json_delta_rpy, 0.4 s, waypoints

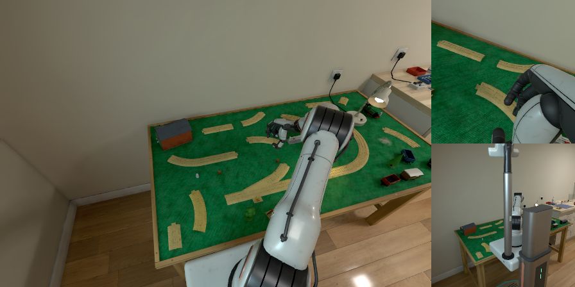R 676 -369 811, 1 33 -95, 100 -5 -1, 31, tips 23 30 157, 23 103 159, 9 62 105, -14 57 94, -31 55 85. Base. Head -16 47. Camera 19 132 1617, 66 -18 -73, -27 -96 0

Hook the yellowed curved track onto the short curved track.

{"arm": {"position": {"x": 67.3, "y": -1.2, "z": -9.6}, "rotation": {"roll": 4.0, "pitch": -0.8, "yaw": -15.7}, "thumb": {"thumb_x": 0.1, "thumb_y": 0.1, "thumb_z": 0.0}, "index": {"index_x": -0.1, "index_y": 0.2, "index_z": -0.1}, "middle": {"middle_x": -0.1, "middle_y": 0.0, "middle_z": 0.1}, "ring": {"ring_x": 0.0, "ring_y": 0.0, "ring_z": 0.2}, "little": {"little_x": 0.2, "little_y": 0.2, "little_z": 0.1}}, "base": {"forward": 0.0, "left": -0.1, "turn_left": 0.0}}
